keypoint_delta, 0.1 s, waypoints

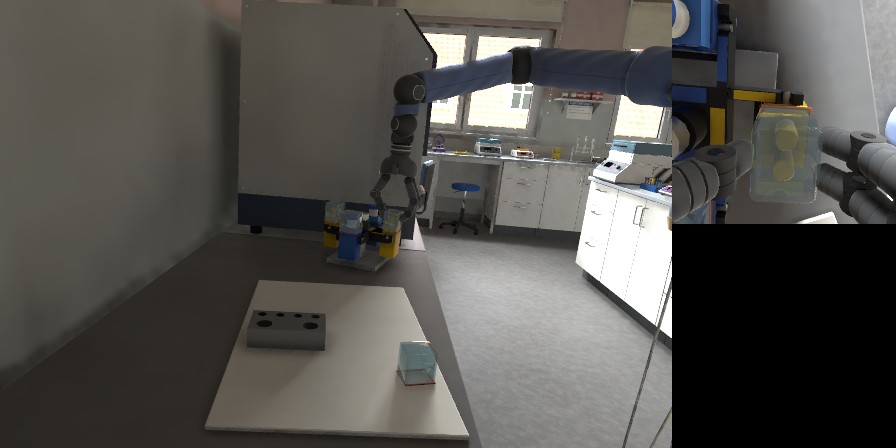R 195 292 1398, -1 100 0, 92 1 -38, 40, tips 0 -31 175, 15 32 177, -15 32 178. Base. Camera 463, 2 24 97, 100 -7 0

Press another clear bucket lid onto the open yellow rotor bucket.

R500499499512499495486499506t500522492i500482495m500481495 B499500500
